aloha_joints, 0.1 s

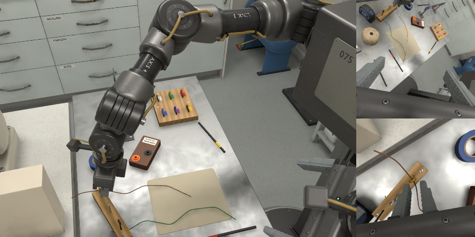R joints 101 8 -126 61 -63 14 -8, 687 -188 943, 17 -8 -98, -44 -90 0, 18. L joints 99 53 -63 123 -64 28 -50, 445 151 1219, 7 -73 -68, -79 -46 41, 110. Torso joints 759. Camera 723 331 1665, -31 -65 -70, -91 42 0
[1.729, 0.923, -1.107, 2.147, -1.124, 0.496, -0.880, 1.00, 1.755, 0.135, -2.191, 1.062, -1.093, 0.250, -0.132, 0.16, 0.759]

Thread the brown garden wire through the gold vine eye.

[1.729, 0.923, -1.107, 2.147, -1.124, 0.496, -0.880, 1.00, 1.757, 0.135, -2.189, 1.064, -1.095, 0.250, -0.130, 0.16, 0.759]
